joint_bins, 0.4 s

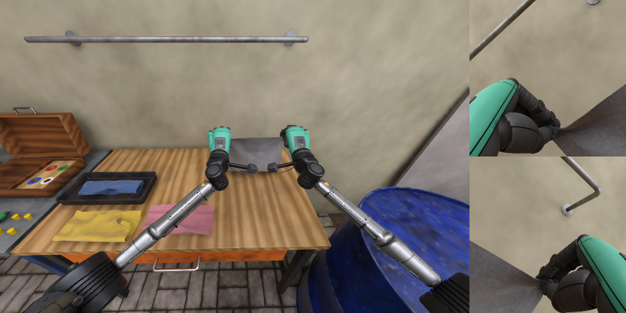R joints 29 38 -35 103 -44 -34 83, 650 -195 1077, 88 1 -47, 47 2 88, 0, tips 14 49 121, 23 52 126, 4 53 126, -13 47 121, -27 49 109. L joints 35 15 -46 95 -53 -47 76, 645 33 1075, 88 0 -48, -48 0 -88, 0, tips 15 -44 124, 22 -52 126, 4 -45 125, -13 -47 121, -28 -49 110. Torso joints 320. Base. Head 0 34. Camera 113 0 1390, 79 0 -61, 0 -100 0

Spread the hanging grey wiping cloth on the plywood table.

111 141 125 146 137 117 127 0 128 128 128 128 128 128 128 128 128 128 128 128 128 128 128 112 134 126 147 139 117 116 0 128 128 128 128 128 128 128 128 128 128 128 128 128 128 128 128 128 128 128 128 128
